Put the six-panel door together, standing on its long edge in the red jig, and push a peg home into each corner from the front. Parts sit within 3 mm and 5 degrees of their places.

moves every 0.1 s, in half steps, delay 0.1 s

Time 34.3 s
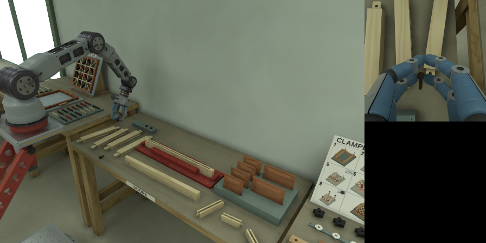C527 R396695641468587463422498563000t518494647i518506647m482504646r482479647e382569612

R513498393494492496500
R511500393494492498500
R511500393496492498500i500496498
R511498393496494500500
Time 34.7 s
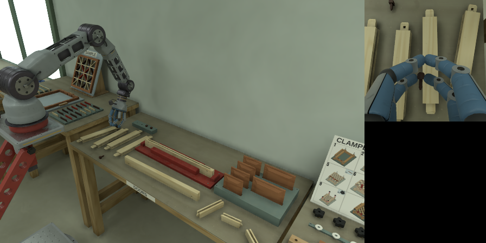C527 R399695615473586457418503557000t518494646i518506646m482504646r482479647e387557604

R511498393496496500500
R513500393498496502500
R513498393
R513498393498500502500
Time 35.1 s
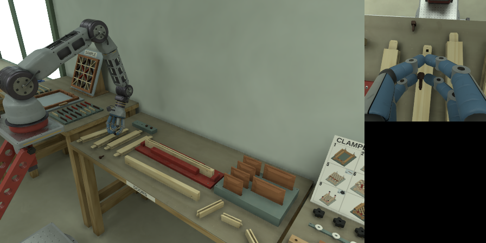C527 R401694592474585455416503554000t518494646i518506646m482504646r482479647e395552594

R513500393498500504500t500502498
R513500393500502504500
R513498393500504504500t500502499
R513500393500506504500
